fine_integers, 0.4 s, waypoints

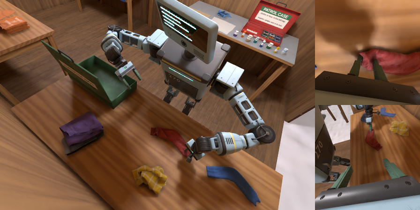R 346 -212 249, 0 77 -64, 100 -2 -3, 90. L 421 292 16, -6 -14 -99, -30 -94 15, 32. Base. Camera 846 219 941, -53 -26 -81, -57 81 11
34624,-21207,24857,-17190,-16695,-7778,9009,42136,29176,1584,29608,-4673,-501,3246,0,0,0

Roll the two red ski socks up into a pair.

34631,-21214,24846,-17190,-16694,-7777,9009,41908,28487,1469,28846,-4556,-636,1991,-1,-5,0
